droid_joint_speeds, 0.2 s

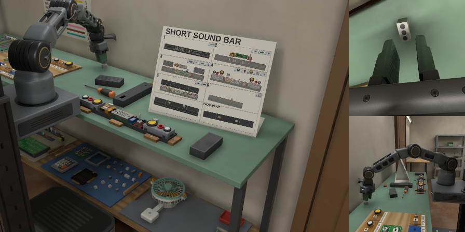R joints -26 64 55 -8 53 42, 636 263 54, 17 -4 -98, -19 -98 1, 25. Torso joints 483. Base. Camera -635 -1152 695, 72 52 -46, 60 -80 4

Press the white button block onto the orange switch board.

[0.01, 0.21, -0.24, 0.00, 0.03, -0.01, 0.73, 0.000, 0.000, 0.000, 0.00]
